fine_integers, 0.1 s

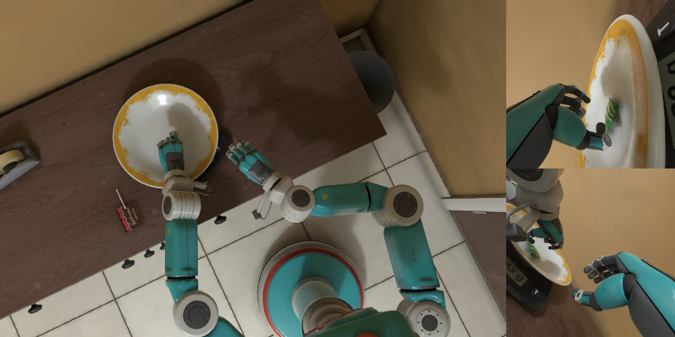R 509 37 108, 66 22 -72, 64 32 69, 23, tips 10 15 82, 14 47 82, 2 47 83, -9 48 80, -18 49 72. L 596 154 52, 52 17 -84, -79 46 -40, 20, tips 10 -10 72, 10 -51 73, 4 -29 49, -6 -27 43, -14 -25 39. Camera 406 45 1045, 7 -3 -100, -43 -90 0
50933,3651,10791,13772,21410,8081,2287,955,1460,8210,1400,4745,8239,235,4730,8267,-850,4782,7987,-1834,4879,7194,59629,15423,5209,-13841,21694,-1894,2024,1044,-992,7213,1046,-5150,7281,413,-2862,4868,-633,-2662,4327,-1367,-2540,3942

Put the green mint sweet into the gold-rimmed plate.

50920,3651,10800,13771,21412,8076,2279,943,1471,8210,1381,4778,8244,232,4726,8270,-852,4843,8024,-1840,4916,7198,58782,15349,7950,-13839,21694,-1906,2042,1067,-968,7214,1043,-5145,7285,414,-2863,4877,-636,-2707,4258,-1347,-2533,3946
